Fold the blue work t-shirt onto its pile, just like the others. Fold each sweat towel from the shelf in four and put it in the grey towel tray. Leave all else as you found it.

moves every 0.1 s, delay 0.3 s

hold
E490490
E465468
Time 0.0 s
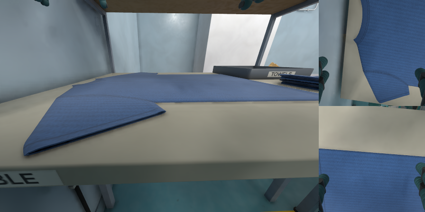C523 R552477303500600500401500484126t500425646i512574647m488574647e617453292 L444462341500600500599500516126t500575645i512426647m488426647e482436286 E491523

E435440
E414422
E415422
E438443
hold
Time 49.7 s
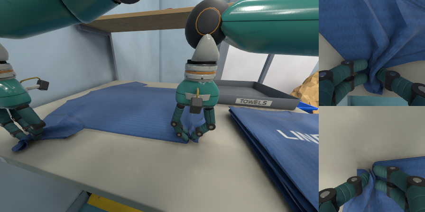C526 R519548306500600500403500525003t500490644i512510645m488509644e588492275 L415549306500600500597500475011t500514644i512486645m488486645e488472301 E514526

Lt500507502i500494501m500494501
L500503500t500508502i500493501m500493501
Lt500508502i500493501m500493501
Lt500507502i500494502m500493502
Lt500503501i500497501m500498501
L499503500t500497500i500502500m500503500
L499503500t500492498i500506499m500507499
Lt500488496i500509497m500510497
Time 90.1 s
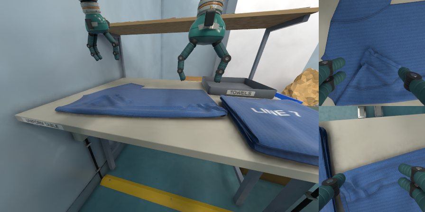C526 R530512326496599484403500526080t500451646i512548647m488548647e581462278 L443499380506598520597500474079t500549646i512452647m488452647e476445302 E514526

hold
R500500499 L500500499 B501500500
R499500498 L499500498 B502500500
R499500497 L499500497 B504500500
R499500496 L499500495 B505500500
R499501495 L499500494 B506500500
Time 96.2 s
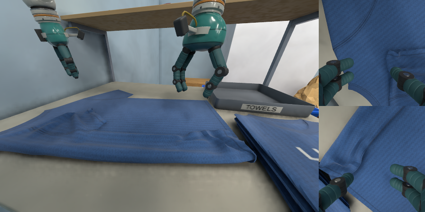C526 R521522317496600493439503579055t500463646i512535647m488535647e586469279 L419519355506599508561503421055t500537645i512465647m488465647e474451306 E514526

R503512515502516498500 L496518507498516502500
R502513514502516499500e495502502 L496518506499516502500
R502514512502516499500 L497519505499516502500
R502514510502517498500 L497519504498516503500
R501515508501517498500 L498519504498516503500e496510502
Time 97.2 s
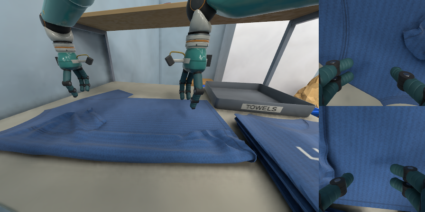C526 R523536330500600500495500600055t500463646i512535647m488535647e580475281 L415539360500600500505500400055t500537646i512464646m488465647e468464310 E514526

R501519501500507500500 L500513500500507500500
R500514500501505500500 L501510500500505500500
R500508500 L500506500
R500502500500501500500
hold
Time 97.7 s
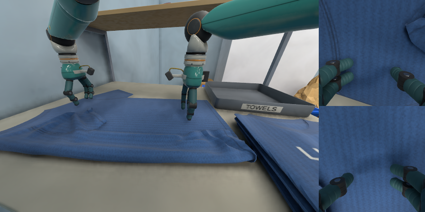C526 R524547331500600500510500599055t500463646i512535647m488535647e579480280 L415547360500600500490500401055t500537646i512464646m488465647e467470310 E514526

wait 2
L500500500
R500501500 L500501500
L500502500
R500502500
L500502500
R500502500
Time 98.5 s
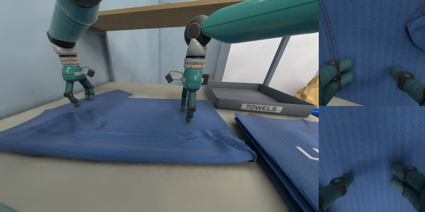C526 R524547331500600500511500599055t500463646i512535647m488535647e578481280 L415548360500600500490500401055t500537646i512464646m488465647e467470310 E514526

L500502500
R500502500
L500502500
R500501500
hold
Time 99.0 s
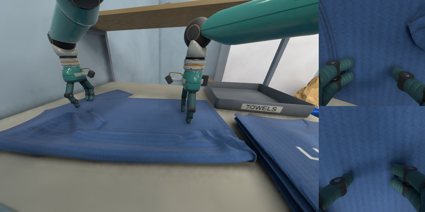C526 R524548332500600500511500599055t500463646i512535647m488535647e578481280 L415549360500600500490500401055t500537646i512464646m488465647e467471310 E514526

hold
R500501499 L500501499500501500500
R498501497 L499501499
R497501495500501500500 L498502498500501500500
R496502493 L497502498500501500500
R495501491500502500500 L497502497500502500500
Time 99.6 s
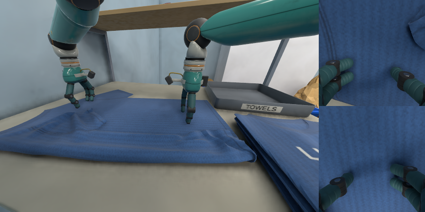C526 R523549331500600500511500599055t500463646i512535647m488535647e578482280 L415549360500600500489500401055t500537646i512464646m488465647e467471310 E514526

R494501489 L497502496500502500500
R494501488499502500500 L497502496500502500500
R494501488499502500500 L496502496500502500500
R493501488500502500500i500499499m500500499 L496501496500502500500i500501500
R493501489500502500500 L496501496499502500500
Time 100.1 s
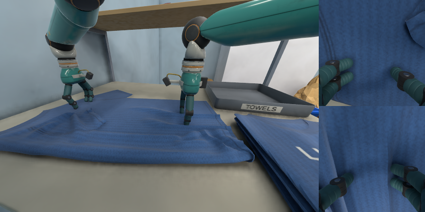C526 R521549327500600501514500599055t500463646i512536647m488536647e580482280 L413550359500600500486500401056t500537646i512464646m488464646e466471310 E514526

R494501489499502500500 L496502496499502500500
R494501489499502500500 L496502496500502500500
R493501488500502500500 L496501496500503500500
R493501488500502500500m500499501 L497501496i500502501
R494501489499502500500 L496501496500502500500
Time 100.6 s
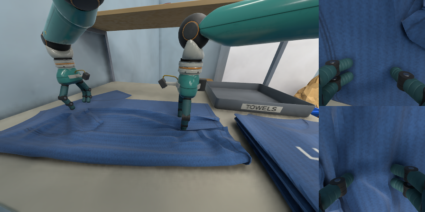C526 R518549321500600500518500598055t500464646i512536646m488536646e580483279 L411550357500600500482500402055t500536646i512464646m488464646e466471311 E514526

R494501489499502500500i500499501 L496502496500502500500
R493501488499502500500 L496502496499502501500i500502500m500501501
R494501488500502500500t500499499 L496501495499502501500
R494502489500502500500 L496502496500502500500t500501500
R495501490499502500500i500498500 L497502497500502500500
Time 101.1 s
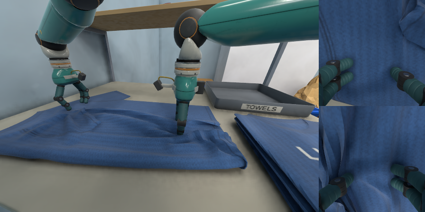C526 R514549314500600500522500598055t500464646i512536646m488536647e580484279 L410550355500600501478501402055t500536645i512464647m488464646e466471311 E514526

R495501492m500498500 L497502497499502500500
R496501494499501500500t500500501 L498501497i500501499
R497501496 L498501498
Lm500500499
hold
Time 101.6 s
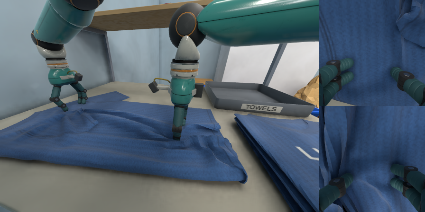C526 R512549309500600500525499597055t500463645i512536647m488536647e580485279 L408549353500600501475501403055t500537645i512465647m488464647e466471311 E514526

hold
Li500499500
R500499499 L500498499
R500494499 L500492499i500499501
R500488500 L500485500
R500483500m500501500 L500480499
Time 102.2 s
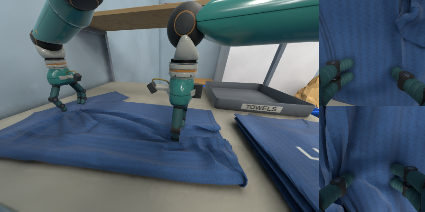C526 R511549308500600500525500597055t500464646i512535647m488535647e580485279 L408549353500600500475500403055t500537645i512465646m488464646e466471311 E514526

R500484498t500509500i500491500m500491500 L499480497t500492500i500509500m500508500
R501488497500500501500t500512500i500488500m500488500 L499486496t500488500i500512499m500512500
R502493496t500513500i500488500m500488500 L499492491t500488500i500513499m500512500
R503497494t500503499i500498499m500499499 L500497483t500488500i500512500m500512500
R504499492t500506498i500495499m500495499 L500499475t500497499i500502500m500501500e510494496
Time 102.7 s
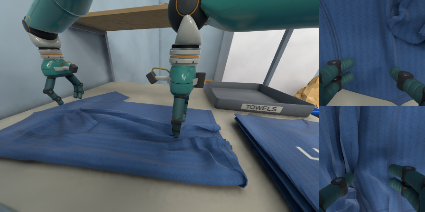C526 R511542308500600500525500597041t500470646i512528647m488528647e581482279 L407540352500600500475500403044t500531646i512470647m488470646e467466310 E514526

R506500489t500504500i500496500m500496500 L500500468499501500500t500492498i500506499m500505499e512493495
R508500488 L499500462t500499500i500501500m500501500e514495494
R508501487t500503501i500497501m500496501 L500501457t500494499i500505499m500505499e514497494
R508500487t500505499i500496499m500496499 L501500456t500500501i500501501m500502501e513496494
R508500486t500501500i500498500m500498500 L501500457t500497500i500503500m500502500e510497495
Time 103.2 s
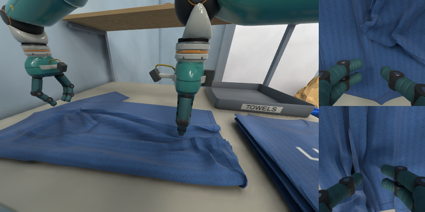C526 R514541303499600500525500597024t500479645i512520647m488521647e586482277 L407540337500600500474500403022t500519644i512481646m488480646e473464308 E514526

R507500487 L500500460t500492497i500507498m500506498e507498496
R506501488 L500500464t500501500i500499500m500501500
R505502489 L500502471t500504501i500498501m500499501
R504504491 L500505477
R502506493 L500509484
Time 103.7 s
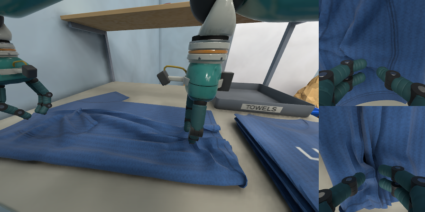C526 R518541296499600500525500597020t500481645i512518647m488518647e591482275 L407539315500600500474500403011t500514643i512486645m488485645e478462305 E514526

R501510494 L499513488i500499500
R501511495 L499514492
R501510496 L500513494
R500506498 L500508497
L500504498
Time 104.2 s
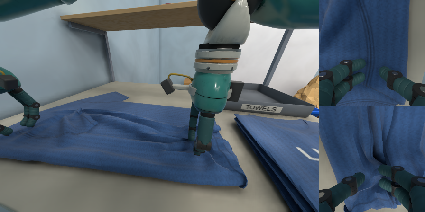C526 R519545291499600500525500597020t500481645i512518647m488518647e593485273 L407545306500600499474499403020t500519645i512482647m488482647e478466305 E514526

L500501500
hold
hold
hold
R500501500
L500501500
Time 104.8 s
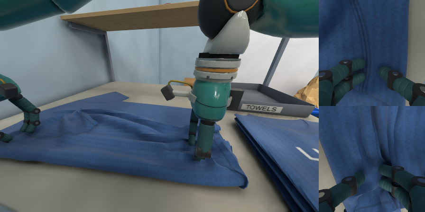C526 R519546291499600500525500597020t500481645i512518647m488518647e593486273 L407547305500600499474499403020t500519645i512482647m488482647e478468305 E514526

R500501500
R500501500 L500501500
R500502500 L500501500
L500502500
R500501500
R500501500 L500501500
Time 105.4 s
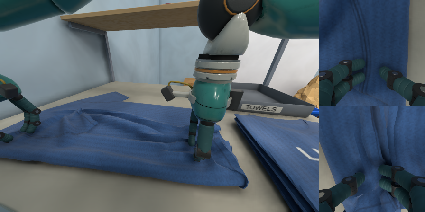C526 R519547291499600500525500597020t500481645i512518647m488518647e593486273 L407547305500600499474499403020t500519645i512482647m488482647e478468305 E514526

R500502500 L500501500
L500502500
hold
R500501500 L500501500
L500501500
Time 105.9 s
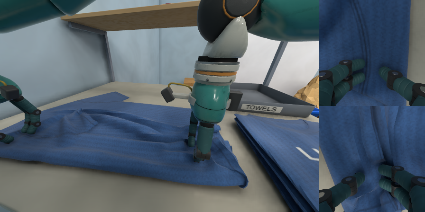C526 R519548291499600500525500597020t500481645i512518647m488518647e593486273 L407548305500600499474499403020t500519645i512482647m488482647e478469305 E514526

hold
R500501499 L500501500
hold
hold
hold
hold
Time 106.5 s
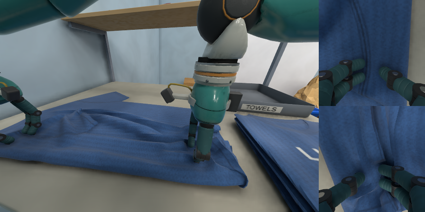C526 R519548291499600500525500597020t500481645i512518647m488518647e593487273 L407549305500600499474499403020t500519645i512482647m488482647e478469305 E514526

Rm500501500
R500501499 L500500499m500499500
R500501497 L500501499
R499501495 L499501498
R498501493 L499501497
R497501491 L498501496
R497501490m500499500 L498502495
R497501490 L498501495
R497501489500500499500 L498501495500499500500
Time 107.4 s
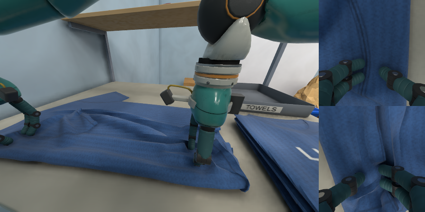C526 R519548289499600500525500597020t500481645i512518647m488519647e593487272 L406549304500600499474499403021t500519645i512482647m488481647e478469306 E514526

R497501489 L498501495i500501500
R497500490m500499500 L498501495500500500500t500500501m500501500
R498501490499501500500 L498501495
R498501490 L498501495
R497500489m500499500 L498501495
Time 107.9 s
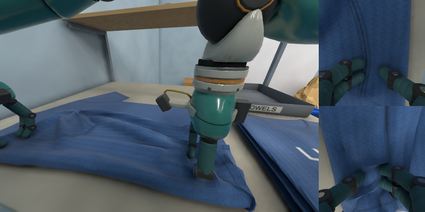C526 R517548283500600500525500597020t500481645i512518647m488519647e592488273 L405549302500600500475500403021t500519645i512482647m488481647e477470306 E514526

R497501489 L498501496
R497501490 L498501496
R497501490 L498501495m500501500
R497501490 L498501495t500502500
R497501490m500498500 L499501496
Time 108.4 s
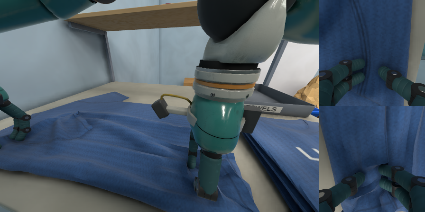C526 R516548277500600500526500597020t500481645i512518647m488518647e591490273 L404549300500600500474500403020t500518646i512482647m488482647e476470306 E514526

R498501492 L499501497
R498501494 L499501497
R499501496m500499500
hold
Lm500501500
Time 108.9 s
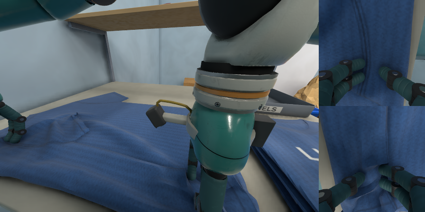C526 R515548273500600500526500597019t500481645i512518647m488517647e590491273 L404549298500600500474500403020t500519646i512482647m488482647e475471307 E514526

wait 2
R500498500m500501500 L500498500
R500494500m500501500 L500494500
R500489501 L500489500
R500485501t500499500i500501500 L500484501501499500500i500499500m500499500
R500483501t500491500i500509500m500509500 L501482501t500508500i500491500m500490500
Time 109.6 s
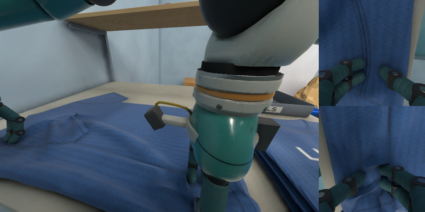C526 R514547272500600499526500597020t500481645i512518647m488518647e590491273 L403548297500600500474500403020t500520646i512482647m488482647e475470307 E514526

R500483502t500483500i500518500m500517500 L500482502500500499500t500517500i500482500m500482500
R500485503500499500500t500484500m500516500 L501486505m500484500
R501489505 L502490508
R503492508 L505493514
R506493513 L507495521m500498500
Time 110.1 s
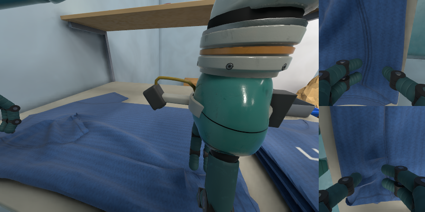C526 R515539273500600500525500597047t500467646i512532647m488531647e590486274 L404539298501600500475501403048t500533646i512468647m488469647e476464307 E514526

R508494517 L509496528
R509495521 L510496534
R511496524 L511496538e508495496
R512496526 L513497541e505496497
R512497527 L513498542e504498498
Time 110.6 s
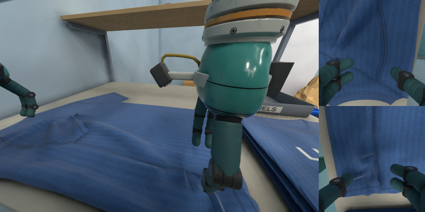C526 R517535279500600500525500597055t500463646i512536647m488536647e593482274 L407536309501600500475500403055t500537646i512464647m488464647e480462304 E514526

R512497527 L513498543e501500499
R512498526 L512498541e500501500
R512499525 L512499539e497502502
R511500523 L510500536e495503503
R510500521 L509500533e494502503
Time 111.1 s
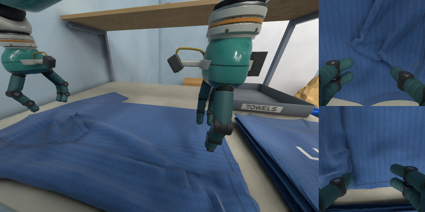C526 R524533295500600499525500597056t500463646i512536647m488536647e596479272 L415534333501600500475500403056t500537646i512464647m488464647e481461304 E514526

R510500521 L509500531e493502504
R510501520 L509502530e493504504
R509501520 L508502530e491504505
R509501521 L508501529e489504505
R509502520 L508503529e488505505
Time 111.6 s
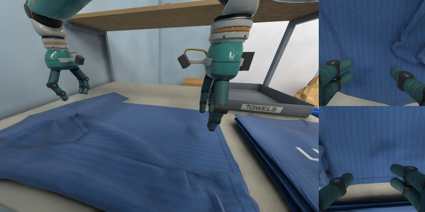C526 R530534305500600499525501597056t500463646i512536647m488536647e597479272 L420535350501600500475500403056t500537646i512464647m488464647e478463306 E514526

R510501520 L508502529e486505506
R509503519 L508504527e486506506
R508503518 L507503525e486505505
R507503515 L505504522e485505505
R507502513 L504504519
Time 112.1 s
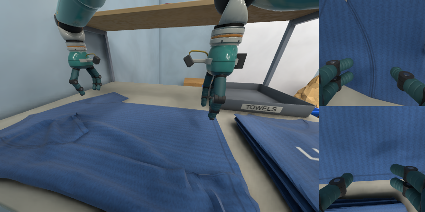C526 R535534317501600499525501597056t500463646i512536647m488536647e596478273 L425536365501600500475500403056t500537646i512464647m488464647e470466309 E514526

R506503511 L504503515
R504502509 L504502512
R502501506 L502501507500500501500
L501501503
hold
